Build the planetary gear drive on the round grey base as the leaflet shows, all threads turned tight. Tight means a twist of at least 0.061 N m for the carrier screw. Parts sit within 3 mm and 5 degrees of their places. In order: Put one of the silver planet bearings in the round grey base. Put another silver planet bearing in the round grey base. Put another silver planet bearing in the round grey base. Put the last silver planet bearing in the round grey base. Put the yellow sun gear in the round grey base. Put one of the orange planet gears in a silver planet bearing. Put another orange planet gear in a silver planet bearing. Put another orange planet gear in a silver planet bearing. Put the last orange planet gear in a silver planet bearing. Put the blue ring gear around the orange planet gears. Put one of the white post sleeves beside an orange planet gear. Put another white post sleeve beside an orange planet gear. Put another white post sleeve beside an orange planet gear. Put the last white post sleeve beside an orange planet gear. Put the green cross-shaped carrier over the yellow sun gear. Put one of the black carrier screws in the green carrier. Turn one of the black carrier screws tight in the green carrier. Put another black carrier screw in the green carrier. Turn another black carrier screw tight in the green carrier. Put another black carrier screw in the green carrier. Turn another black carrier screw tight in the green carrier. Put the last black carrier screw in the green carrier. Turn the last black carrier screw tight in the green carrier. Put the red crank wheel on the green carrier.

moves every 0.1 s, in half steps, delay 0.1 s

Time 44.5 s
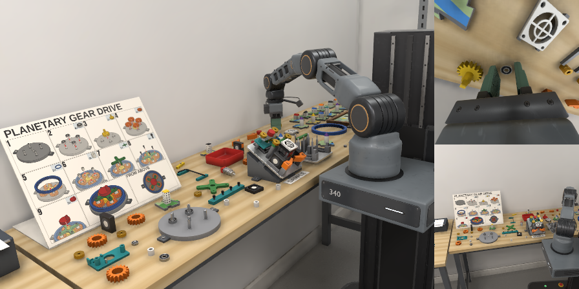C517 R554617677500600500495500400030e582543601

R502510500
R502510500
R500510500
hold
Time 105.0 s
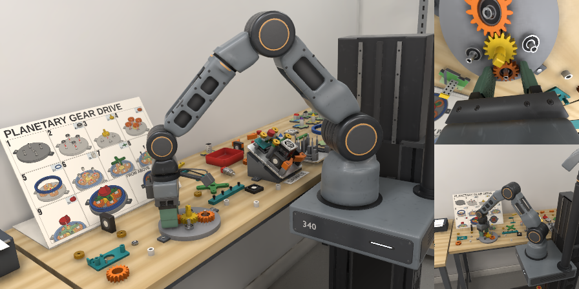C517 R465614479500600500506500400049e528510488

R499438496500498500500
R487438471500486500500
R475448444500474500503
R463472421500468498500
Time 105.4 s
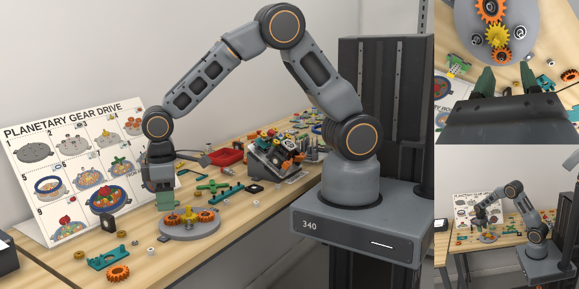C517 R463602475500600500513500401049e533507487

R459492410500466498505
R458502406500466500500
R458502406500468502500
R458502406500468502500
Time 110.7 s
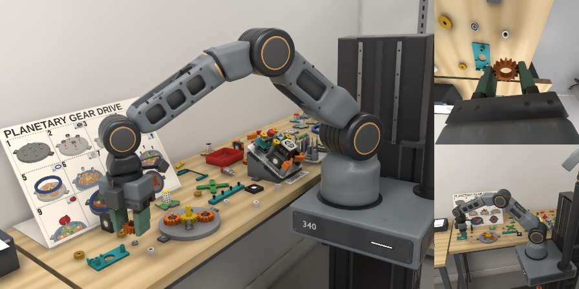C517 R453599441499600500591500459043e523519471

R563500570500466498500
R562498569500466500500
R562498569502466500500
R562504569502466498500
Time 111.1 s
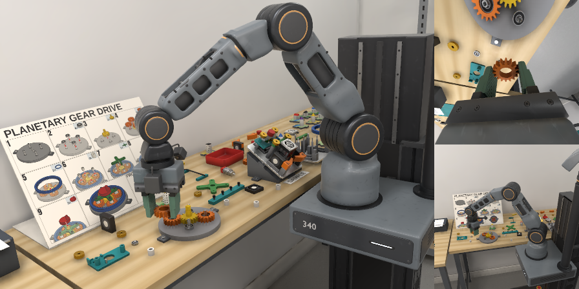C517 R467599457499600499599501484043e534507480

R550528557500468498500
R537550540500472498500
R518554520500484500500
R507544505
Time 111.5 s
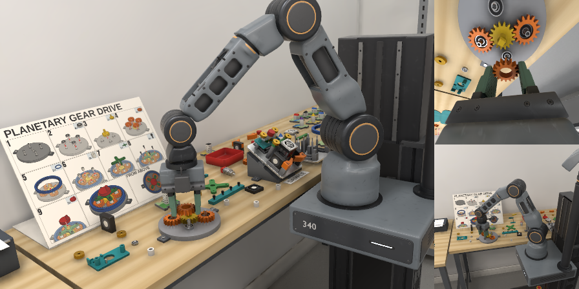C517 R477606468500600500600500506043e540503485

R500524500
hold
hold
hold
R500500500
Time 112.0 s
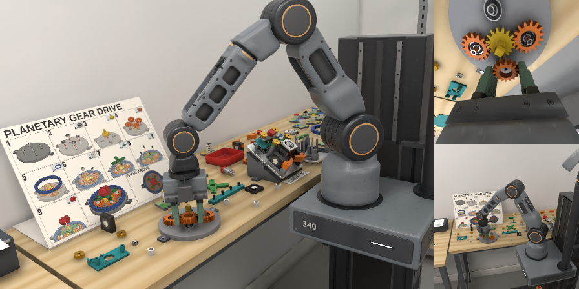C517 R477610468500600500600500507043e538504484

R500504500
R500508500
R500510500
R500510502
R500510502
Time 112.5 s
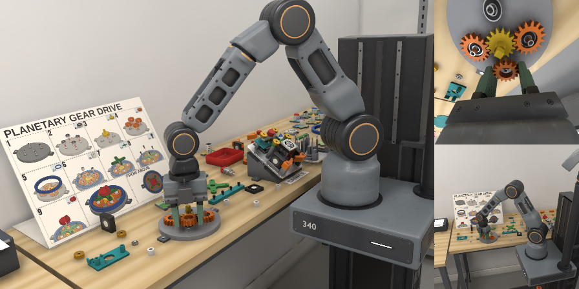C517 R477612468500600500600500507043e537505484

R500510500
R500510498
R500508500
R500510500
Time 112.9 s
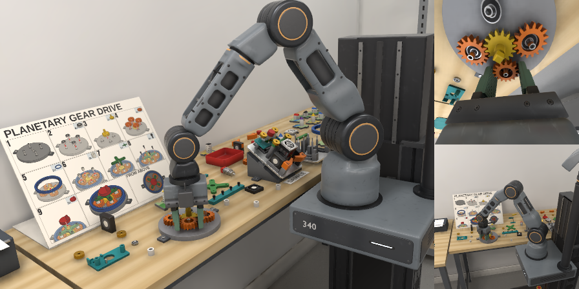C517 R477614468500600500600500507043e536506484

R500510500
hold
hold
R500500500500500500510
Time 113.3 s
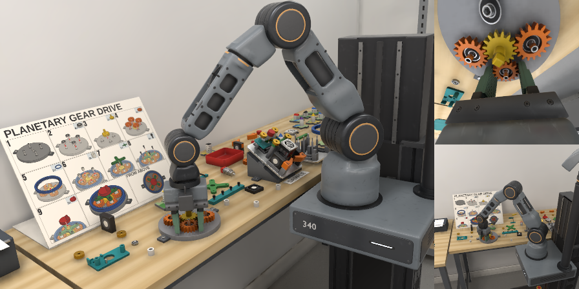C517 R477616468500600500600500507043e535506483

R500500500500500500506
hold
hold
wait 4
R500484500
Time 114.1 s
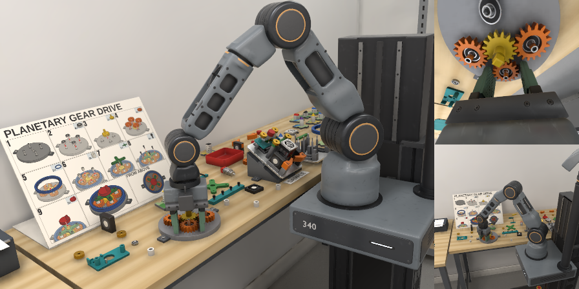C517 R477616468500600500600500507049e535506483

R500464500
R500438500
R500424500
R500434500
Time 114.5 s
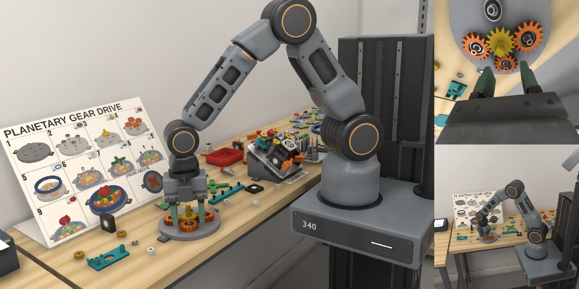C517 R477608468500600500600500507049e539504484

R500456500
R498478500
hold
hold
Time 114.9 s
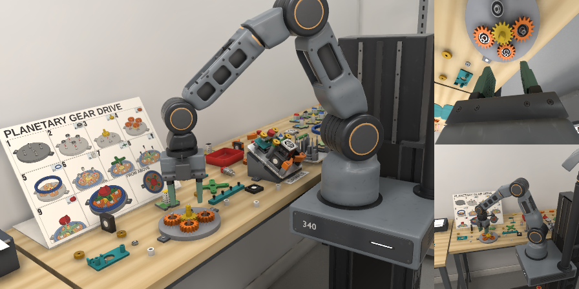C517 R477598468500600500600500507049e544501486

hold
B504500499
B516500495
B532500491
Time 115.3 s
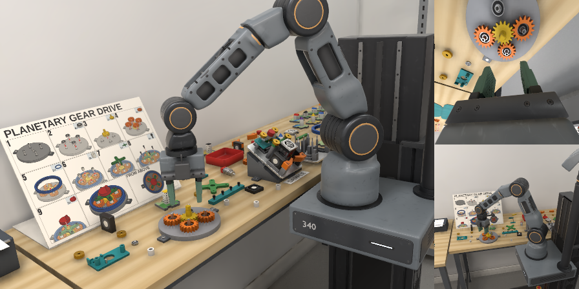C517 R476598468500600499600500507049e544501485

B545499486
B551499484
B549499486
B541500490
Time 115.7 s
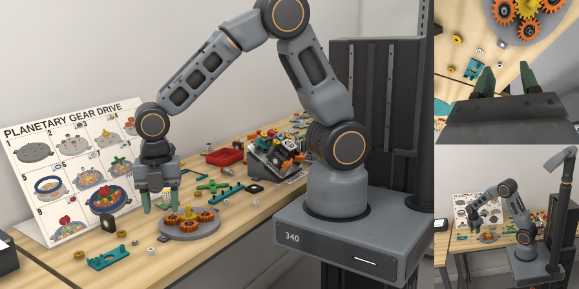C517 R462598457500600500600500502049e532501474

R502498502 B527500493
B510500495
R503498505500502500500 B494500493
B481500488
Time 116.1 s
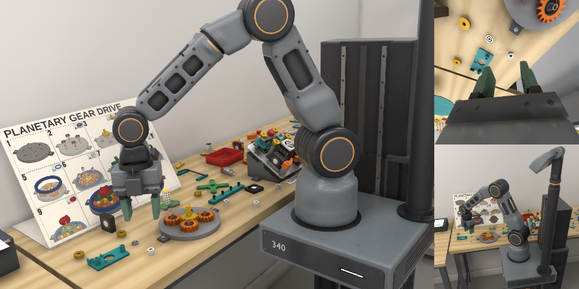C517 R455598452500600500600500500049e523501465

R502500500500500500500 B470500479
R502498502 B459501471
B450502465
B443502461
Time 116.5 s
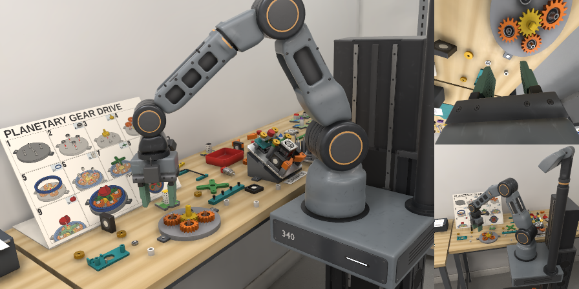C517 R464598470500600500600500493049e531501476

R500500500 B439502459
B436502456
B435503455
B437503457
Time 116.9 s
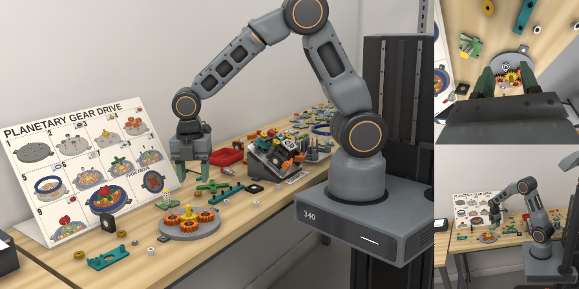C517 R482598503500600500598500480049e549501499

R500500500 B442502461
B449502467
B457501471
B466501478
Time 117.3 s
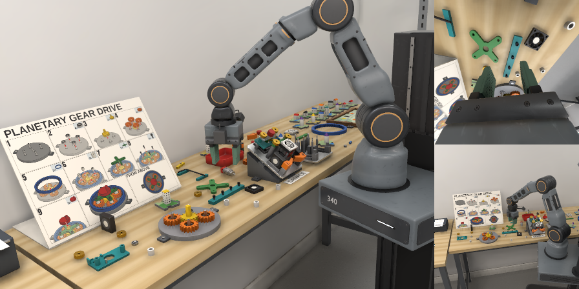C517 R503598530500600500595500469049e570501519

B478501486
R499500496 B490500493
R497502497
hold
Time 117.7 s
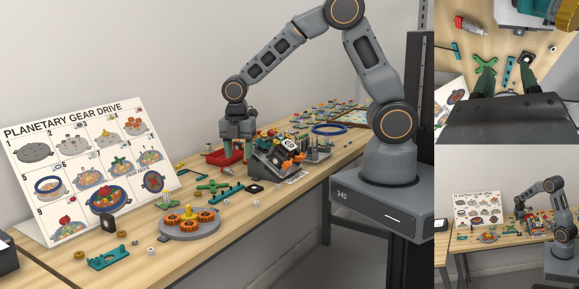C517 R510598537500600500594500465049e579501526

hold
hold
R496500509500494500500
R489502523500488500500
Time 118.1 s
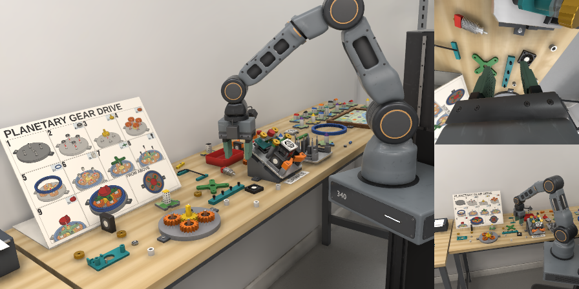C517 R510598537500600500594500466049e579501526

R478504542500480500500
R471504554500472500500
R467504563500466500500
R468504568500464500503
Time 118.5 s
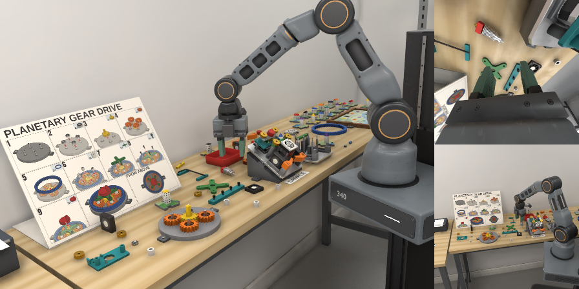C517 R505598547500600500599500483049e575503529

R477504571500464500500
R487504572500466500505
R503502571502466500500
R519500569502464500500
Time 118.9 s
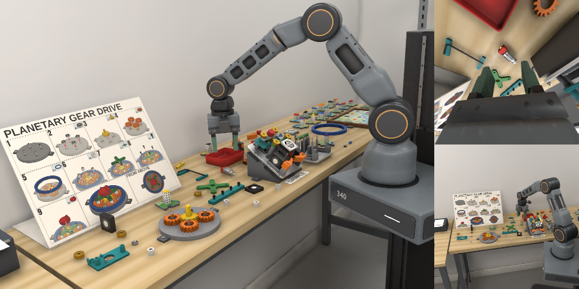C517 R500599563500600499600500510054e569508536

R537496564500464502500
R547494557500464502500
R554494551500464500500
R557498547500466498500
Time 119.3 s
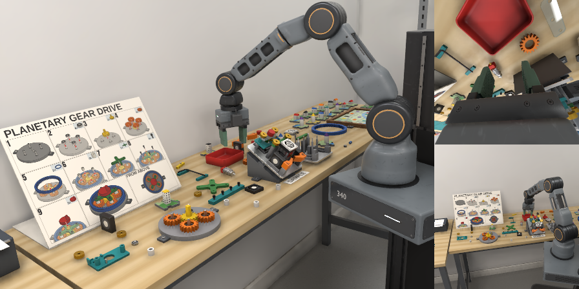C517 R509598576500600500593501536054e572507541

R554510541500466500500
R544520533502468500500
R525526519502476500500
R508526507500486500500
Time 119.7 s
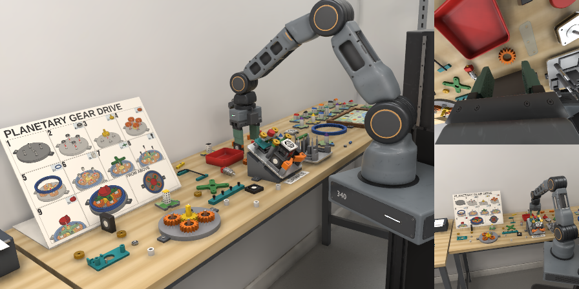C517 R519601584500600500582500558054e577505544

R500518500
R500506500
hold
hold
R497514497
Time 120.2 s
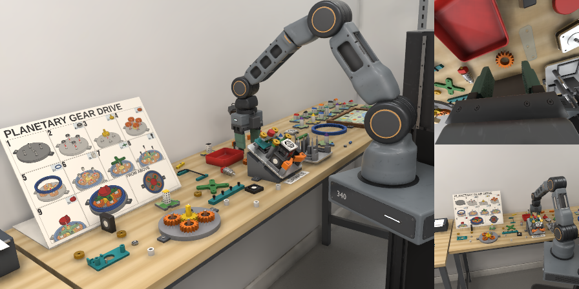C517 R520604585500600500579500561054e576506545

R497530495
R497546495500498498500
R497552495
R497536497
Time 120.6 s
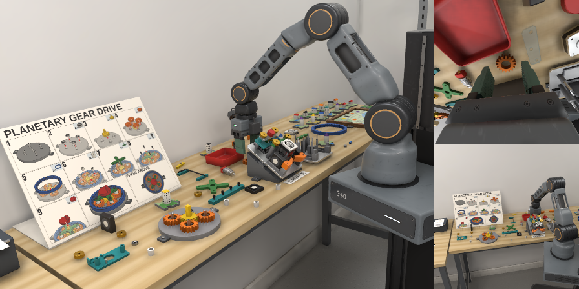C517 R519610584500600500579500561054e574508547

hold
hold
hold
hold
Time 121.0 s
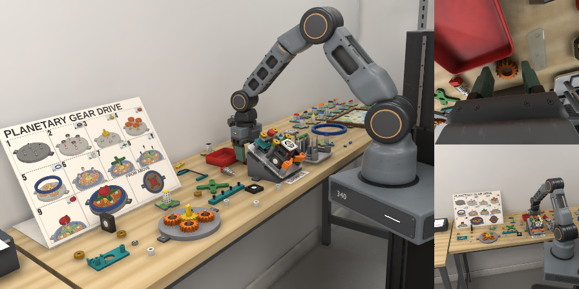C517 R519615583500600500579500561054e572510548

R500506500
R500512500
R500516500
R500516500
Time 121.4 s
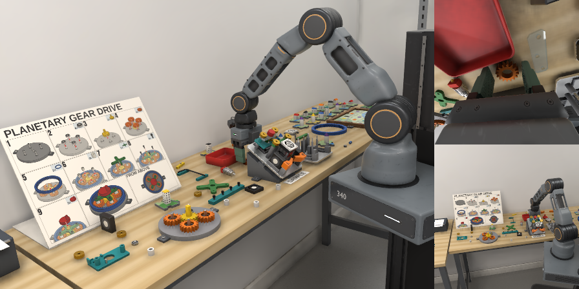C517 R519616583500600500579500561054e571511548

R500510500
R498506500500500502500
hold
hold
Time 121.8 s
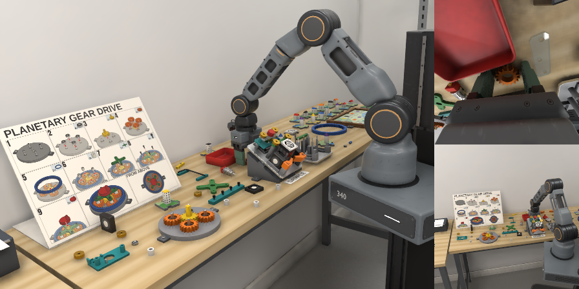C517 R519618583500600500579500562054e570512549

R502500500500500500478
hold
hold
hold
hold
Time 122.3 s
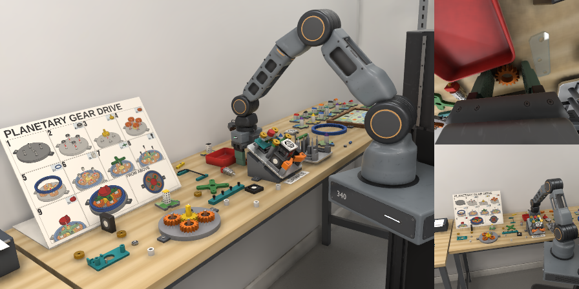C517 R519619583500600500579500562054e570511549

hold
hold
hold
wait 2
R500488500
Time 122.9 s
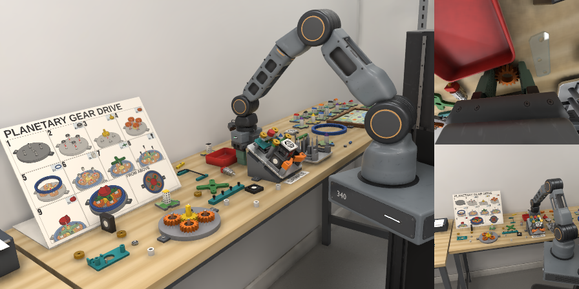C517 R519619583500600500579500562043e570511549

R500472500
R500448500
R495430497
R483424479500508500500
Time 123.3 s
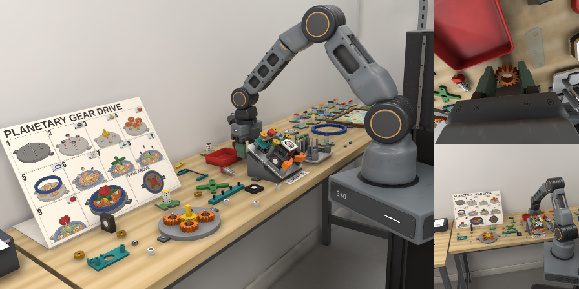C517 R519610583499600500579500562043e573509547

R466432456500514498500
R450460433500516498500
R439486419500516500500
R436500414500516500500
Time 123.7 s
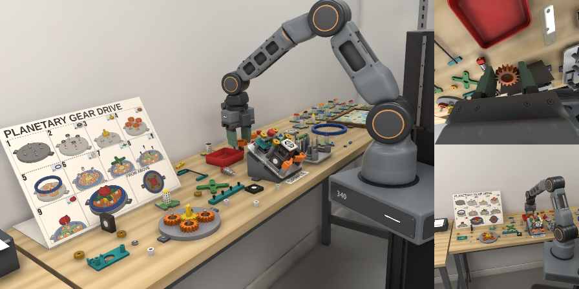C517 R511599572500600500585500553043e575505541

R436502414500518502500
R439502411498518502500
R441500409498516500500
R445500408500516500500
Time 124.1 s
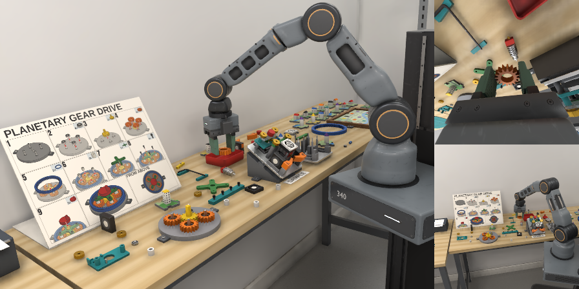C517 R497599553500600500591500542043e569508534

R448500405500516500500
R456500401500516500500
R460500400498518502500
R463500400498518502500
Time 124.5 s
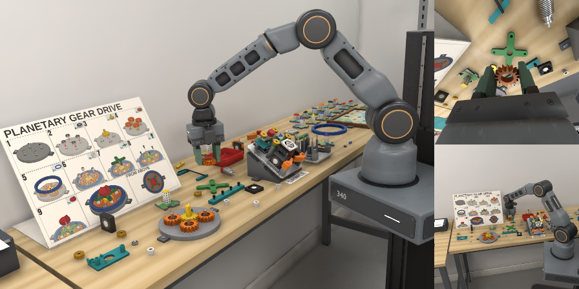C517 R486599532501600501595499530043e562511526

R467502399500516500500
R469502396500516500500
R473500395498516500500
R474500399498516500500
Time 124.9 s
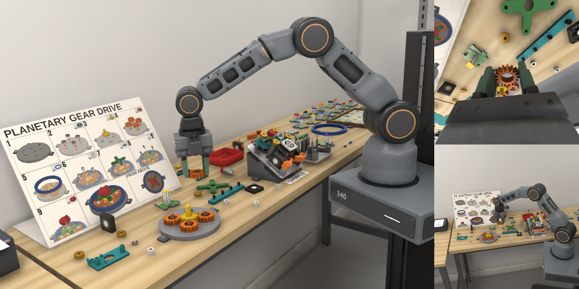C517 R479599509500600501598500518043e557515517

R475502407500516500500
R484514436500512500500
R493522467
R498516490498502502500
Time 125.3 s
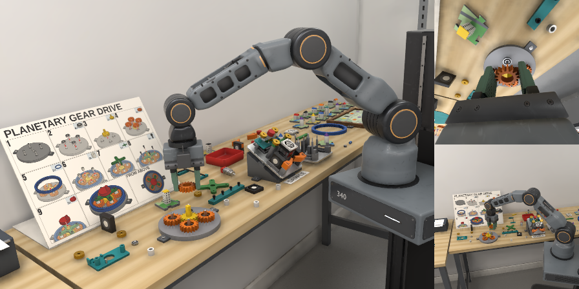C517 R475601492501600501600499508043e552521509

hold
hold
hold
R500508500
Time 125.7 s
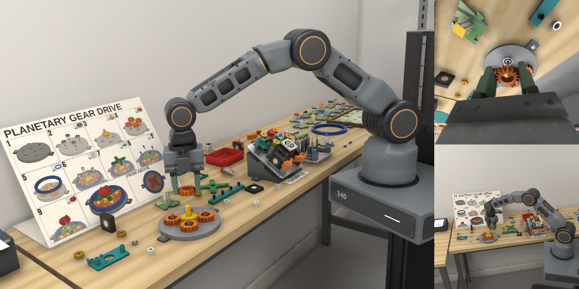C517 R475602492500600500600500507043e552522508

R502518498
R501528496
R502530498
R502526498
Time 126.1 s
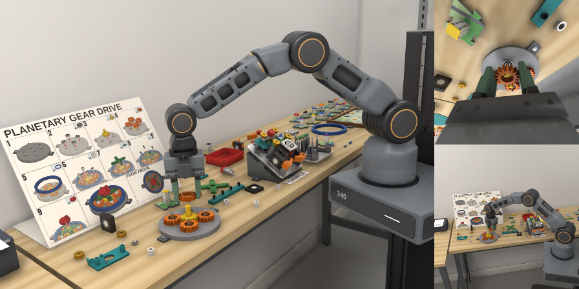C517 R475607491500600500600500507043e551523508

R502520498
R502512498
R500504500
hold
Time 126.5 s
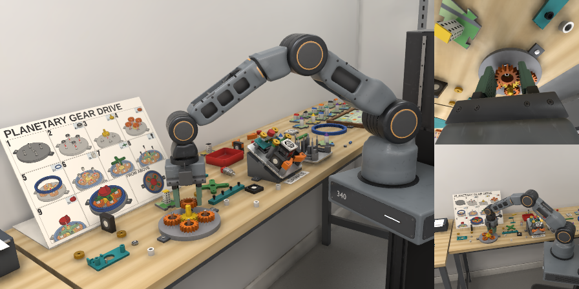C517 R475610491500600500600500507043e550525508

hold
R500502500
R500506500500502500500
R498508500
R498510500
R500510500
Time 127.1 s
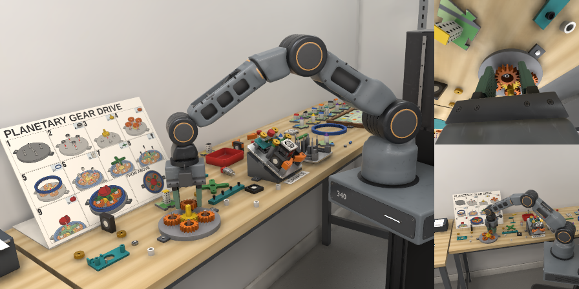C517 R475611491500600500600500506043e549525508

R500508500
R500508500
R500510500
R502510500
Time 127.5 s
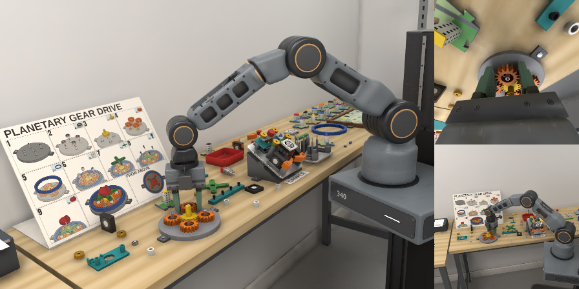C517 R475613491500600500600500506043e549526507

R500512502
R500508502
hold
hold
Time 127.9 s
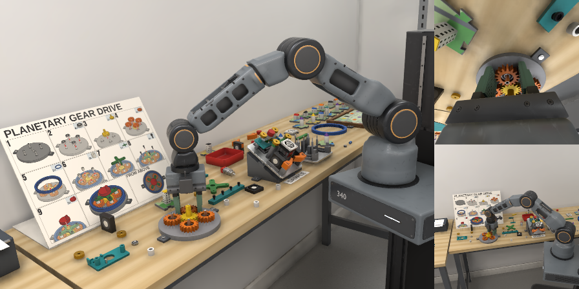C517 R475615491500600500600500506043e548527507

R500500500500500498510
R500500500500500498506
hold
R500500500
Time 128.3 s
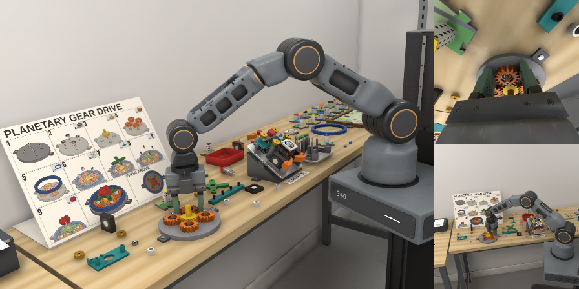C517 R475615491500600500600500506052e548527507

hold
hold
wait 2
R500490500
R500476500
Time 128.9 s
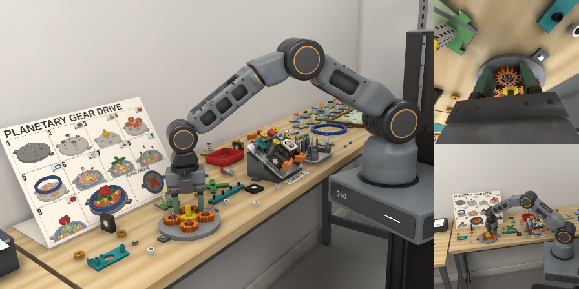C517 R475615491500600500600500506049e548527507

R500454500
R501440506500502500500
R509438533500514500500
R522448561500528500500
